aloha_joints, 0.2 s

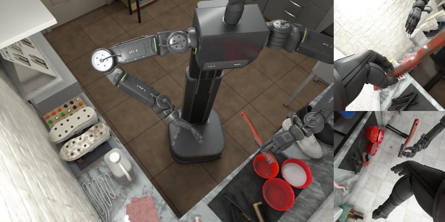R joints 44 86 -84 139 -38 -19 27, 419 -202 326, 91 0 -42, 0 100 1, 81, tips 12 -18 99, 18 96 101, 4 98 101, -11 98 97, -24 95 80. L joints 95 61 -118 111 -27 18 102, 479 120 340, 15 -40 -91, -31 85 -42, 14, tips 15 -26 105, 20 -51 105, 5 -53 105, -9 -36 47, -18 -35 43. Torso joints 862. Base. Camera 779 -331 1271, -49 5 -87, 10 99 0
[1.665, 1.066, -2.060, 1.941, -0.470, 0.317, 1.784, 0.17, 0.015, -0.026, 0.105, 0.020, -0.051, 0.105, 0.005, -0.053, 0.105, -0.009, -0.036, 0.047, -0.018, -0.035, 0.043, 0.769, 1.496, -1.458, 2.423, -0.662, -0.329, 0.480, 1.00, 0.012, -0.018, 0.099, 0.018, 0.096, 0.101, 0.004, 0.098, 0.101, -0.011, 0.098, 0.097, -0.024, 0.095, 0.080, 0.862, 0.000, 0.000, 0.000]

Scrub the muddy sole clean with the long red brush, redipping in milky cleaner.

[1.664, 1.065, -2.059, 1.941, -0.468, 0.317, 1.785, 0.00, 0.016, -0.050, 0.095, 0.018, -0.040, 0.101, 0.005, -0.042, 0.100, -0.009, -0.035, 0.047, -0.018, -0.035, 0.043, 0.768, 1.497, -1.458, 2.422, -0.664, -0.328, 0.482, 1.00, 0.013, -0.018, 0.099, 0.018, 0.099, 0.099, 0.004, 0.098, 0.101, -0.011, 0.098, 0.098, -0.024, 0.095, 0.080, 0.862, 0.000, 0.000, -0.002]
